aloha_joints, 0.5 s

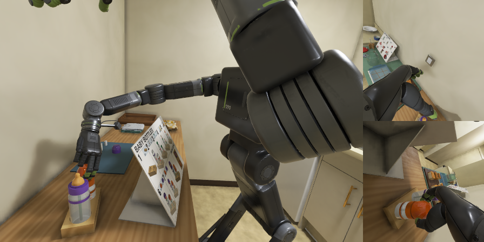R joints 77 19 -91 50 124 -57 -103, 598 -54 950, 34 14 -93, -36 93 1, 42, tips 15 18 124, 24 76 125, 7 75 125, -10 42 56, -22 41 51. L joints 87 35 -35 102 49 -103 108, 546 190 1404, 54 -61 -58, -69 -71 12, 96, tips 15 12 123, 21 -106 124, 4 -106 125, -13 -107 122, -28 -104 102. Torso joints 392. Base. Camera 474 530 1300, -33 -91 -26, -94 32 9
[1.520, 0.619, -0.604, 1.786, 0.852, -1.803, 1.877, 1.00, 0.015, 0.012, 0.123, 0.021, -0.106, 0.124, 0.004, -0.106, 0.125, -0.013, -0.107, 0.122, -0.028, -0.104, 0.102, 1.342, 0.339, -1.585, 0.879, 2.170, -0.994, -1.794, 0.44, 0.015, 0.018, 0.124, 0.024, 0.076, 0.125, 0.007, 0.075, 0.125, -0.010, 0.042, 0.056, -0.022, 0.041, 0.051, 0.392, 0.000, 0.000, 0.000]

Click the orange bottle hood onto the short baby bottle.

[1.519, 0.618, -0.605, 1.781, 0.851, -1.799, 1.874, 1.00, 0.015, 0.012, 0.123, 0.021, -0.106, 0.124, 0.004, -0.106, 0.125, -0.013, -0.107, 0.122, -0.028, -0.104, 0.102, 1.309, 0.320, -1.573, 0.836, 2.165, -0.990, -1.829, 0.28, 0.016, 0.037, 0.120, 0.023, 0.063, 0.123, 0.006, 0.065, 0.123, -0.010, 0.043, 0.056, -0.021, 0.041, 0.051, 0.392, 0.000, 0.000, -0.001]
